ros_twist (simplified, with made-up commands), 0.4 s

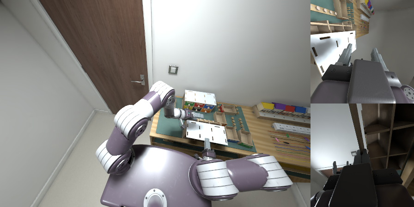R 327 -319 175, 100 0 0, 0 0 -100, 6. L 423 -213 320, 20 -93 -31, -19 -34 92, 60. Base. Camera 15 11 968, 58 12 -81, 20 -98 0

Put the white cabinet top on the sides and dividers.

right_twist: {linear: {x: 0.104, y: 0.000, z: -0.013}, angular: {x: 0.01, y: 0.00, z: -0.01}}
right_gripper: {position: 0.000}
left_twist: {linear: {x: -0.001, y: 0.000, z: 0.000}, angular: {x: 0.00, y: 0.00, z: 0.00}}
left_gripper: {position: 0.060}
cmd_vel: {linear: {x: 0.000, y: 0.000}, angular: {z: 0.000}}
